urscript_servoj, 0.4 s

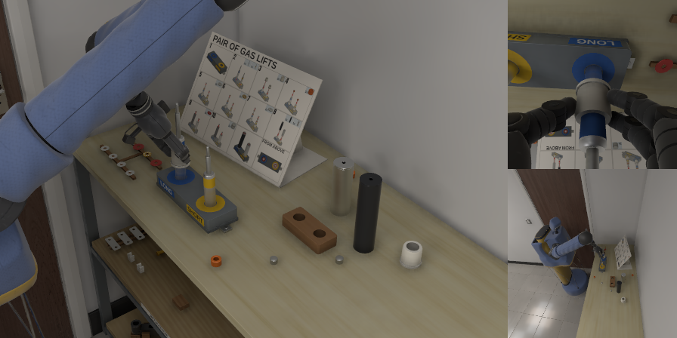R joints 127 15 -119 136 -66 -14 119, 614 -20 120, 48 -1 -88, 4 100 1, 35, tips 0 -30 176, 15 27 178, -15 28 178. Torso joints 550. Base. Camera -178 -1323 1114, 51 64 -57, 78 -62 0
servoj([2.2088, 0.2613, -2.0841, 2.3810, -1.1451, -0.2389, 2.0779])
rq_move(197)
set_thumb([0.000, -0.030, 0.176])
set_index([0.015, 0.027, 0.178])
set_middle([-0.015, 0.028, 0.178])
set_torso([0.550])
set_base([0.000, 0.000, 0.0000])

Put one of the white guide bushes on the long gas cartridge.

servoj([2.1424, 0.2370, -2.1282, 2.3770, -1.1350, -0.3328, 2.0953])
rq_move(221)
set_thumb([0.000, -0.017, 0.172])
set_index([0.015, 0.016, 0.175])
set_middle([-0.015, 0.017, 0.175])
set_torso([0.551])
set_base([0.000, 0.000, -0.0002])
